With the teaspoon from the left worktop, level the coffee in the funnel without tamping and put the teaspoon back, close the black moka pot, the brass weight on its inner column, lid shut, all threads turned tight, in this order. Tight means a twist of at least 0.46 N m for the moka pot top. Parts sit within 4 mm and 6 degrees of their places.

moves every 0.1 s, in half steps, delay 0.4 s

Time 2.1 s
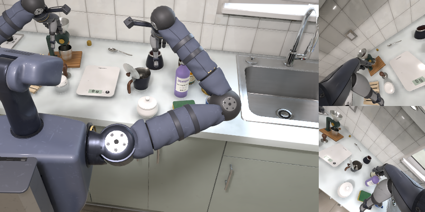C543 R499664486500600500500500600096t515488623i521606624m504606625r487607622l472604602e550661418 L399675525500600500500500400096t515512623i521394624m504394625r487393622l472396602e337668469

hold
B500500498
B502500492
B503500482
B505500473
R504500500 B507500465
L504500500 B508500458
R502500500 B509500450
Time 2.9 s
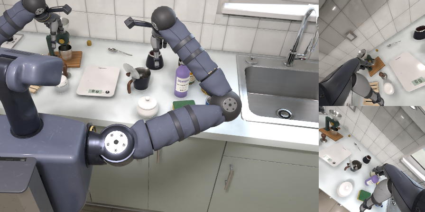C543 R502664484500600500502500600096t515488623i521606624m504606625r487607622l472604602e551661415 L402675526500600500498500400096t515512623i521394624m504394625r487393622l472396602e339668471

R502500498 L502500500 B511499443
B512499436
L504500500 B513499432
B514499428
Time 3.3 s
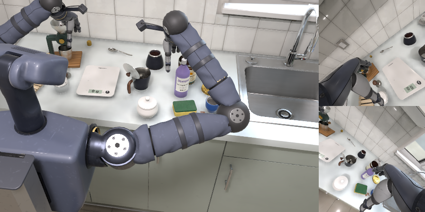C543 R515664477500600500514500599096t515488623i521606624m504606625r487607622l472604602e556661402 L422675530500600500486500401096t515512623i521394624m504394625r487393622l472396602e352668483

R500500498 B514499423
B515499419
B516499418
L502498498 B516499417
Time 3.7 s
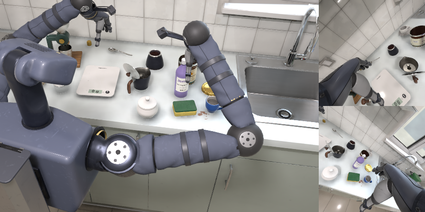C543 R535664460500600500534500594096t515488623i521606624m504606625r487607622l472604602e559661379 L454675531500600500466500406096t515512623i521394624m504394625r487393622l472396602e376668500

B515499416
B515499416
B516499418
B515499421
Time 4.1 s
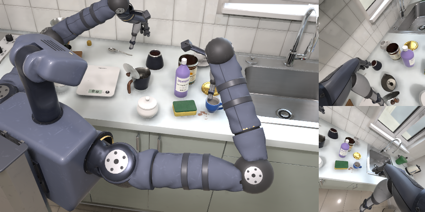C543 R553664436500600500555500583096t515488623i521606624m504606625r487607622l472604602e557662351 L492675524500600500445500417096t515512623i521394624m504394625r487393622l472396602e409667512

B514499424
B514499428
B513499433
L498500500 B511499440
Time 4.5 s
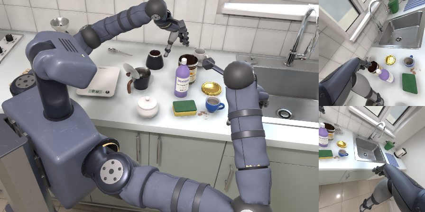C543 R565664408500600500574500567096t515488623i521606624m504606625r487607622l472604602e548662325 L527675508500600500426500433096t515512623i521394624m504394625r487393622l472396602e444667517

B510499446
B509499453
L498500502 B508499461
R500500502 L498500502 B506499469
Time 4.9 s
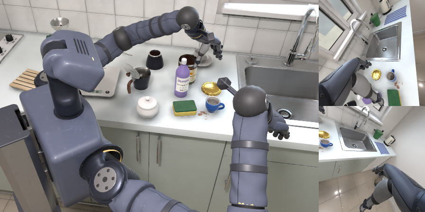C543 R569664383500600500586500551096t515488623i521606624m504606625r487607622l472604602e536662305 L553675489500600500414500449096t515512623i521394624m504394625r487393622l472396602e473667514

B504499478
L496498502 B503500486
R498498504 L496498504
hold
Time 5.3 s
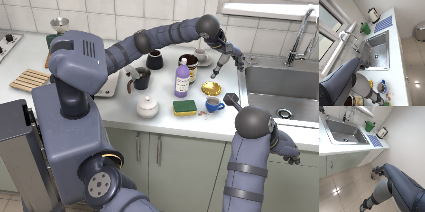C543 R570664367500600500592500540096t515488623i521606624m504606625r487607622l472604602e528662294 L566675475500600500408500460096t515512623i521394624m504394625r487393622l472396602e490667510

hold
hold
hold
hold
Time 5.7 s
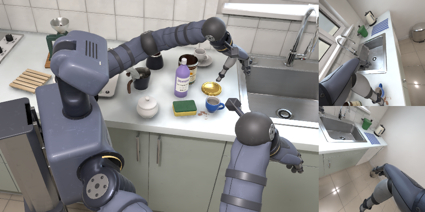C543 R570664365500600500593500538096t515488623i521606624m504606625r487607622l472604602e526661292 L568675472500600500407500462096t515512623i521394624m504394625r487393622l472396602e493668509

Li499500500m500507500r500502500
Li497500500m500533494r500520501l501508504
Li495500500m501555473r501551487l503537506
Li495500500m502550457r502562457l507561486
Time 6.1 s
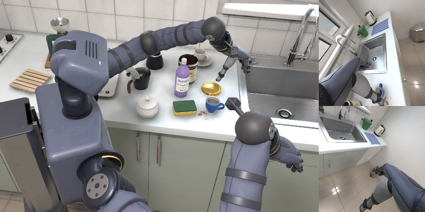C543 R570664365500600500593500538096t515488623i521606624m504606625r487607622l472604602e526661292 L568675472500600500407500462096t515512623i521394624m504394625r487393622l472396602e493668509

Lm502526462r502540448l506552460
Lm501508479r502514464l504525456
Lr501501487
Lm500500495
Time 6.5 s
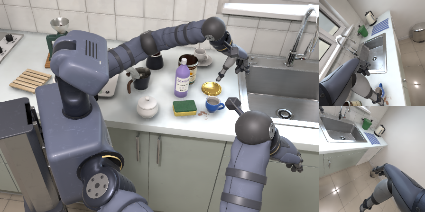C543 R570664365500600500593500538096t515488623i521606624m504606625r487607622l472604602e526661292 L568675473500600500407500462075t515512623i516395624m505449599r488447605l475437607e493668509

Lr500500498
Lm500500497r500500498l501500498
Lr500500498
Ll500500498
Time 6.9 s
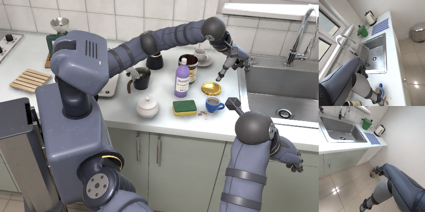C543 R570664365500600500593500538096t515488623i521606624m504606625r487607622l472604602e526661292 L568675473500600500407500462072t515512623i515395624m506456576r490460569l479462563e493668509

Lr500499499
Lr500499499
Ll500499499
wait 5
L489502511500498500500t500496501i500509502
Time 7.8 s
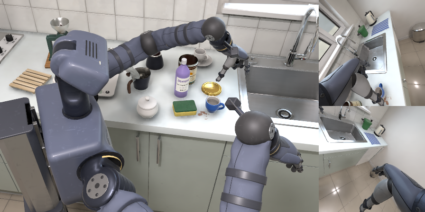C543 R570664365500600500593500538096t515488623i521606624m504606625r487607622l472604602e526661292 L568675473500600500407500462072t515512623i515395624m506457574r490460566l479461560e493668509

L479504526500496500500t500488502i500517499
L461508550500492500500t500489501i500516497e458500545
L445512568500488500500t500489499i500512489e438498561
L430516584500486500500t500491493i501512484e426506566
L425518590500486500500t500489487i501510487e414510567
L423518594500484500500t500489484i501510494e404506564
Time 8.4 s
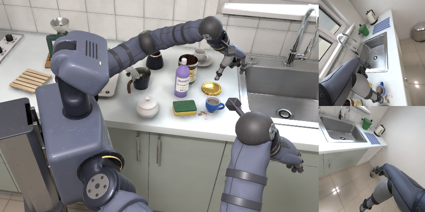C543 R570664365500600500593500538096t515488623i521606624m504606625r487607622l472604602e526661292 L564676478500600500409500459053t515502625i515411623m506457574r490460566l479461560e489668514

L423518594498484502500t501488488i501509499e405506554
L423518594498484502500t501487494i501511500e404514546
L423520594500484502500t501490498i501505500e405518538
L421520595500484502500t501490500i501504500e399518533
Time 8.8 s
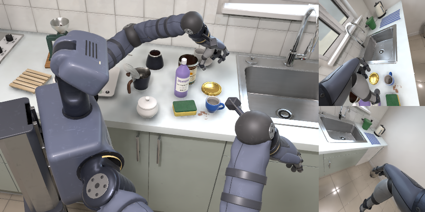C543 R570664365500600500593500538096t515488623i521606624m504606625r487607622l472604602e526661292 L549680497501600500414501449032t516488612i516425608m506457574r490460566l479461560e470669528

L421518595500484500500i500502500
L423516594500484500500t500502500i500504499
L423518594500484502500t500499498i501509497m500500498r500500498l500500498
L423518594500484502500t500498499i500501500m500499500r499500500l500501500
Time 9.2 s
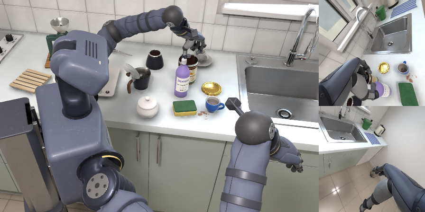C543 R570664365500600500593500538096t515488623i521606624m504606625r487607622l472604602e526661292 L532684517500600500420500439014t517474607i518434608m506457574r490460566l479461560e449673537

L423518594502484500500
L423520594502484500500r500500501l500500501
L421518595500484500500m500500501
L423518594500484500500i500499500
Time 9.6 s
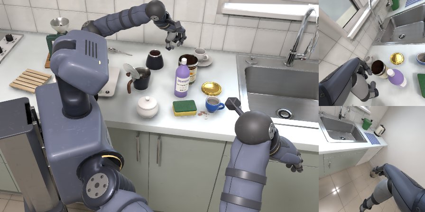C543 R570664365500600500593500538096t515488623i521606624m504606625r487607622l472604602e526661292 L515688538500600500428500430008t517471606i518441606m506457573r490460565l479461559e428676540

L423520594500484500500
L421522591500484500500
L420526587500484500500
L418536579500484500500
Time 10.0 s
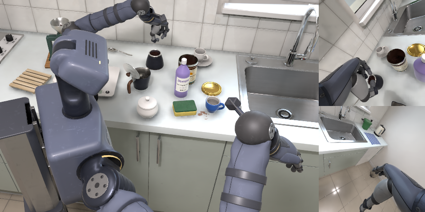C543 R570664365500600500593500538096t515488623i521606624m504606625r487607622l472604602e526661292 L499692558500600500437500422008t517470606i518437608m506456574r490460566l478461560e409676537

L415544573502484500500e439494472
L411548570502484500500
L410552568500484500500
L410556564500484500500
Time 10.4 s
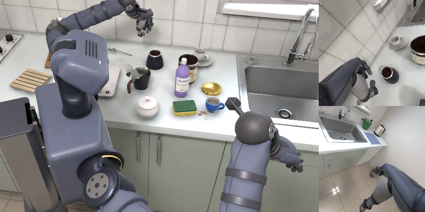C543 R570664365500600500593500538096t515488623i521606624m504606625r487607622l472604602e526661292 L482698577500600499446499416008t517470606i518437608m506456574r490460566l478461560e395674532

L412554563502484500500
L416550561502484500500
L423548554500486500500
L440538542500488500500e491504495
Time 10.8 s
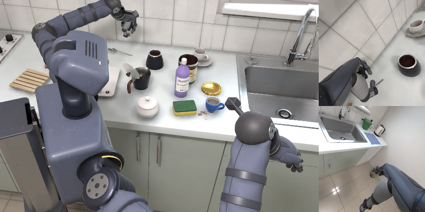C543 R570664365500600500593500538096t515488623i521606624m504606625r487607622l472604602e526661292 L463709591500600499457499410008t517470606i518437608m506456574r490460566l478461560e385672526

L457524529502492500500
L479512514
L492504505500498502500
L500500502
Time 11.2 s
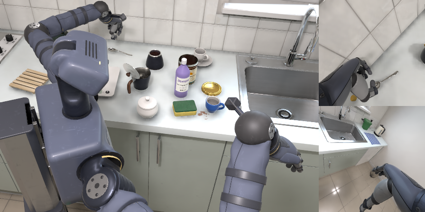C543 R570664365500600500593500538096t515488623i521606624m504606625r487607622l472604602e526661292 L446719603500600499466500406008t517470606i518437608m506456574r490460566l478461560e381672523

hold
L500500500
hold
L500502498
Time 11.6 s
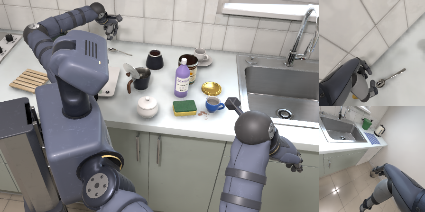C543 R570664365500600500593500538096t515488623i521606624m504606625r487607622l472604602e526661292 L443721605500600500468500405008t517470606i518437608m506456574r490460566l478461560e380672523

L506508497
L510520497
L517538494
L523552494
L523558494
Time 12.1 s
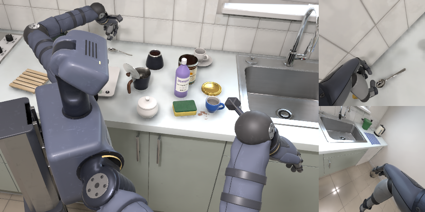C543 R570664365500600500593500538096t515488623i521606624m504606625r487607622l472604602e526661292 L444722605500600500468500405008t517470606i518437608m506456574r490460566l478461560e381672523

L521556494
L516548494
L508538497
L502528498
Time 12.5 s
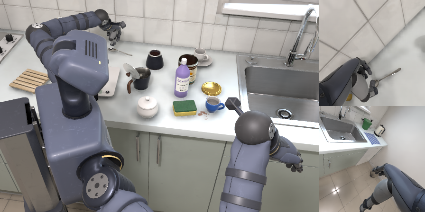C543 R570664365500600500593500538096t515488623i521606624m504606625r487607622l472604602e526661292 L448732604500600500468500405008t517470606i518437608m506456574r490460566l478461560e383672525

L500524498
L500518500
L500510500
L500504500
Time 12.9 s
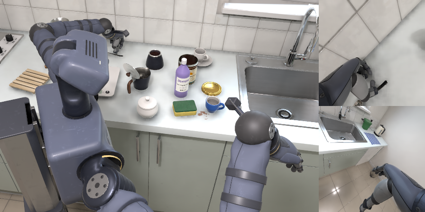C543 R570664365500600500593500538096t515488623i521606624m504606625r487607622l472604602e526661292 L450741603500600500468500405008t517470606i518437608m506456574r490460566l478461560e385673526

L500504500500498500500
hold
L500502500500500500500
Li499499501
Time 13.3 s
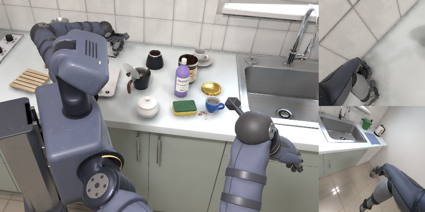C543 R570664365500600500593500538096t515488623i521606624m504606625r487607622l472604602e526661292 L450743603500600500468500405008t517470606i518437607m506456574r490460566l478461560e386673527

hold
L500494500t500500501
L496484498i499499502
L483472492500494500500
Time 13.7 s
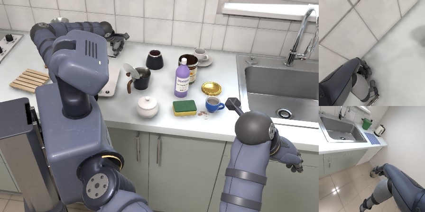C543 R570664365500600500593500538096t515488623i521606624m504606625r487607622l472604602e526661292 L450743603500600500469500405008t517470606i518437607m506456574r490460566l478461560e386673527

L466466481500488500500i500500499
L441470470500478500500e452490463
L423482460500472500500
L426498461500474500500
L441512470498480500500
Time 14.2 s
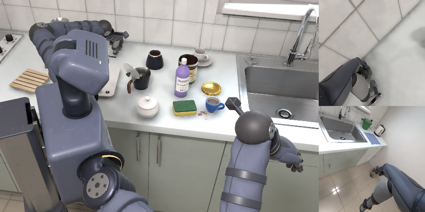C543 R570664365500600500593500538096t515488623i521606624m504606625r487607622l472604602e526661292 L448739602500600500471500404009t517470607i517436609m506456574r490460566l478461560e382671524

L466524481498488500500
L485528491498494500500
L498526498
L500524500
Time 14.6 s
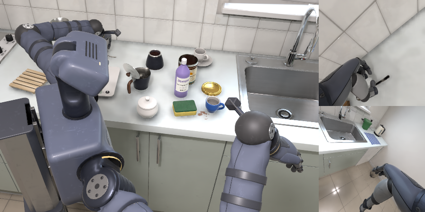C543 R570664365500600500593500538096t515488623i521606624m504606625r487607622l472604602e526662293 L433736594500600501489501401009t517470607i518436607m506456574r490460566l478461560e372668516

L500516500
L500510500
L500508500i500500501
hold
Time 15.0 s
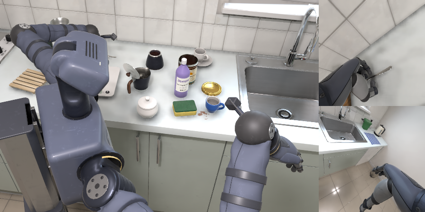C543 R570664365500600500593500538096t515488623i521606624m504606625r487607622l472604602e526662293 L430742592500600500493500400009t517470607i518436607m506456574r490460566l478461560e372668516

Li500501501
hold
hold
L498508500t501500500
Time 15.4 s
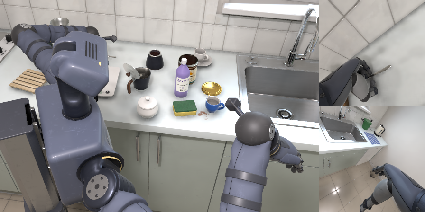C543 R570664365500600500593500538096t515488623i521606624m504606625r487607622l472604602e526662293 L430743592500600500494500400009t517470606i518436607m506456574r490460566l478461560e372668516

L496508502500504500500i500500501
L494508503
L492508503498504502500
L490508505498506502500i499499502
Lt499500501
L492508503500502500500
hold
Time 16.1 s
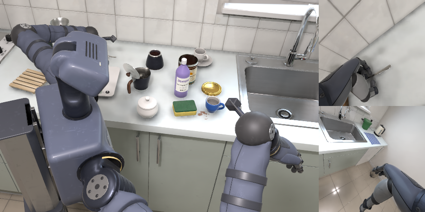C543 R570664365500600500593500538096t515488623i521606624m504606625r487607622l472604602e526662292 L430743593501600501491501400008t518470606i518437607m506456574r490460566l478461560e372668515

Lt499501501i499497502
hold
L496506502t499500500i500499501
L494500503t499497499i500502499m500500499r500500499l501500499
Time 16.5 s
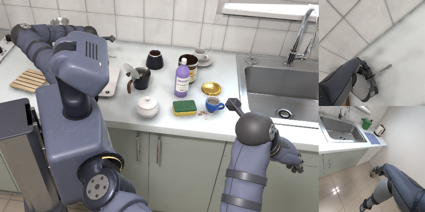C543 R570664365500600500593500538096t515488623i521606624m504606625r487607622l472604602e526662292 L429743593501600501488501401007t518469606i518438607m506456574r490460566l478461560e372668515

L494492503t500495498i501505498m500500497r500500497l501500497
Lt501495498
L500494500500502500500t500501501i500499501m500500501r500500501l500500501
L502498498l500500502
Lt500498502i500503502l500500502
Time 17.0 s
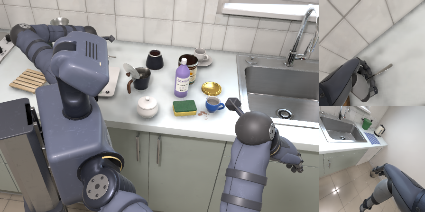C543 R570664365500600500593500538096t515488623i521606624m504606625r487607622l472604602e526662293 L428742593500600500489500401004t517467605i518440607m506456573r490460565l479461558e371668515

Li500504501m500500501
Lt500496500i500505500
Lt500497500i501505500
Li501505500
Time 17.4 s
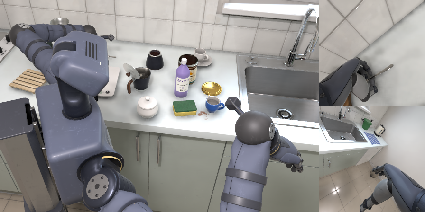C543 R570664365500600500593500538096t515488623i521606624m504606625r487607622l472604602e526662293 L429742593500600500488500401003t518466606i518440608m506456574r490460566l479461559e371667515

Lt500502499i500501499
Lt500499497i500502497m500500499r500500499l500500499
Lt501496496i501504496m500500497r500500497l501500497
hold
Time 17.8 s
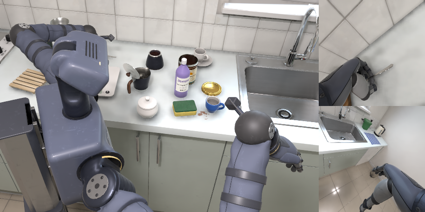C543 R570664365500600500593500538096t515488623i521606624m504606625r487607622l472604602e526662293 L429742593500600500488500401000t518463607i519446609m506457574r490460566l479461559e371667515

Lt500496499m500500497r500500497l501499497
Li500504499m500500497r500500497l501500497
Lm500500497l500500498
Lt501496498m500500497r500500497l500500498
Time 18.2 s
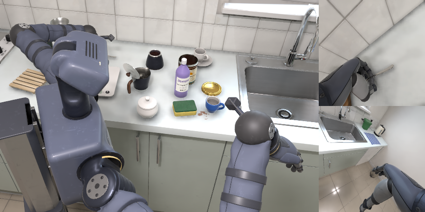C543 R570664365500600500593500538096t515488623i521606624m504606625r487607622l472604602e526662293 L429742593500600500488500401000t518463605i519446607m506456572r490460563l479461557e371667515

L500498500t501495498i501505498m500500497l500500498
L500496500m500500497r500499497l500499498
L500492500
L500488500m500500497l500499499
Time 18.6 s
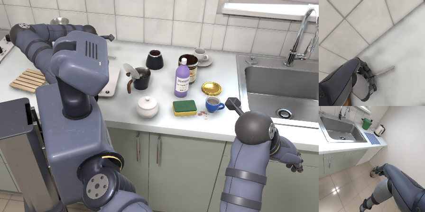C543 R570664365500600500593500538096t515488623i521606624m504606625r487607622l472604602e526662293 L429742593500600500488500401000t518463606i519447608m506456568r490460560l479461554e371667515

L508478499500498498500m500499498r499499499l500499499e496504496
L520466496499494492500e496510498
L536452494499490486500
L552440493498486480500m500499499r500499499l500499499
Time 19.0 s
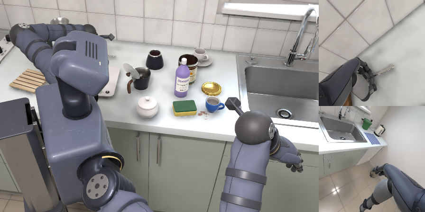C543 R570664365500600500593500538096t515488623i521606624m504606625r487607622l472604602e526662293 L429740593501600500488500401000t518463606i519447608m506456564r490459557l479459552e371667514

L567434489499484474500
L575430488499482472500
L579436488501480470500
L585446485503478468500
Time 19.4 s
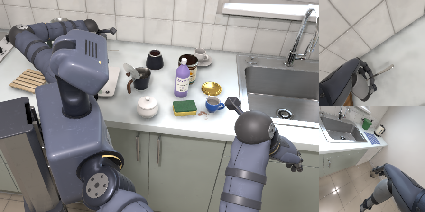C543 R570664365500600500593500538096t515488623i521606624m504606625r487607622l472604602e526661292 L436731592510600500495500400000t518463606i519447608m506455563r490458557l478458551e371668514

L591458485504476463500
L597468484504476463500
L601474482506476463500
L601478482510474461500
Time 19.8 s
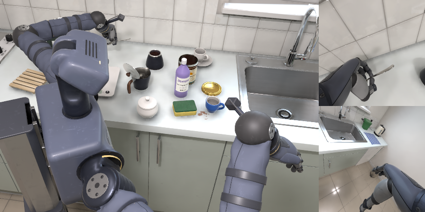C543 R570664365500600500593500538096t515488623i521606624m504606625r487607622l472604602e526661292 L454717590532595504510501401000t518463606i519447608m506455562r490458556l478458551e374670517

L603480481512474461500
L602480479512474463500
L598480480514476464500
L589484483515478468500
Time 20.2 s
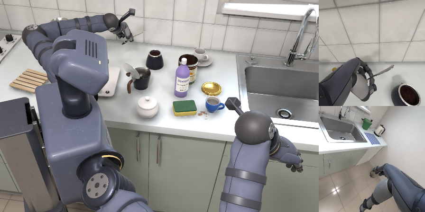C543 R570664365500600500593500538096t515488623i521606624m504606625r487607622l472604602e526661292 L476710586555582516528500404000t518463606i519447608m506455562r490458556l478458551e381673524

L571492487511482475500
L549500491508486483500
L526506495505492489500
L510510499
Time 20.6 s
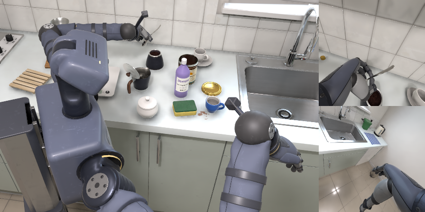C543 R570664365500600500593500538096t515488623i521606624m504606625r487607622l472604602e526661292 L499705583570561537546500411000t518463606i519447608m506455562r490458556l478458551e396676533

L500508500
L498506500
hold
hold
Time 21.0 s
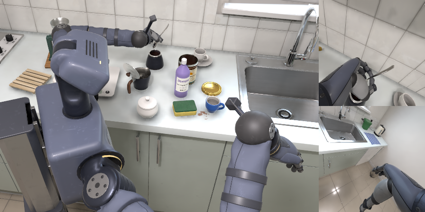C543 R570664365500600500593500538096t515488623i521606624m504606625r487607622l472604602e526661292 L505706582572556542551500414000t518463606i519447608m506455562r490458556l478458551e404678535

hold
hold
L496520500
L492536503
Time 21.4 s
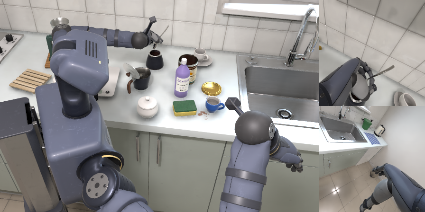C543 R570664365500600500593500538096t515488623i521606624m504606625r487607622l472604602e526661292 L504707582572556542551500414000t518463606i519447608m506455562r490458556l478458551e403678535

L492536505
L498524502
L510512495
L519502490
L517498486
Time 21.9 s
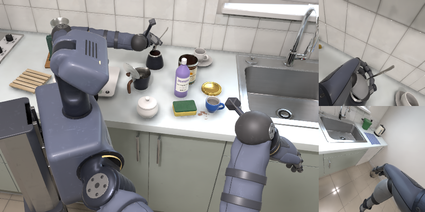C543 R570664365500600500593500538096t515488623i521606624m504606625r487607622l472604602e526661292 L503712583572556542551500414000t518463606i519447608m506455562r490458556l478458551e403678535

L511498485
L504498479
L500498478
L494498483
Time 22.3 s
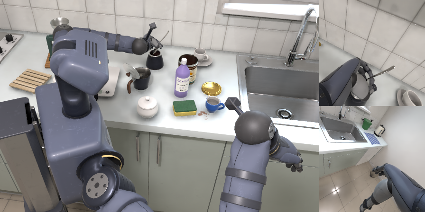C543 R570664365500600500593500538096t515488623i521606624m504606625r487607622l472604602e526661292 L506714582572556542550500414000t518463606i519447608m506455562r490458556l478458551e406679536

L489498491t502495499i501505497r500499500
L490500501
L493502509
L496500522
